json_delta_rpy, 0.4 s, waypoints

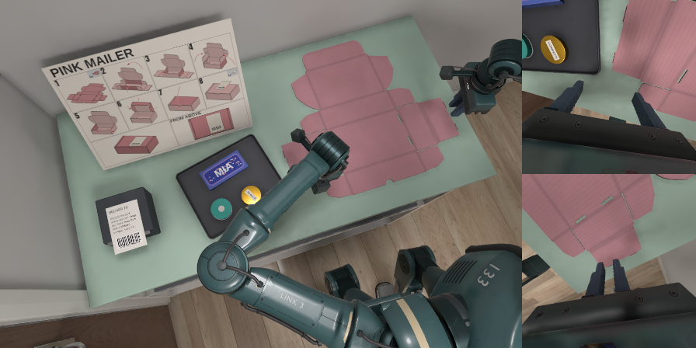R 495 -167 102, 0 0 -100, 97 -24 0, 16. L 400 255 65, -5 14 -99, 6 -99 -14, 88. Base. Camera 188 422 958, 29 -7 -95, -25 -97 0

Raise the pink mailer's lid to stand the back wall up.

{"right": {"position": {"x": 52.5, "y": 12.2, "z": -27.0}, "rotation": {"roll": 0.9, "pitch": -0.9, "yaw": -42.4}, "grip": 0.00}, "left": {"position": {"x": 0.2, "y": 0.6, "z": -0.5}, "rotation": {"roll": 0.3, "pitch": -0.1, "yaw": -0.1}}, "base": {"forward": 0.0, "left": -0.1, "turn_left": 0.0}}
